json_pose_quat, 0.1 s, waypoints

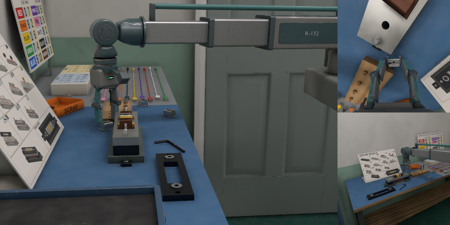R 813 158 891, 0 0 -100, 82 57 0, 40. Base. Camera 743 1370 1217, -8 -96 -25, -100 8 0
{"arm": {"position": [0.813, 0.158, 0.891], "rotation": [0.001, 0.464, 0.886, 0.001], "gripper": 0.040}, "base": [0.000, 0.000, 0.000]}

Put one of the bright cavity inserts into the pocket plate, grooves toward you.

{"arm": {"position": [0.813, 0.158, 0.874], "rotation": [0.001, 0.467, 0.884, 0.001]}, "base": [-0.001, 0.000, 0.000]}
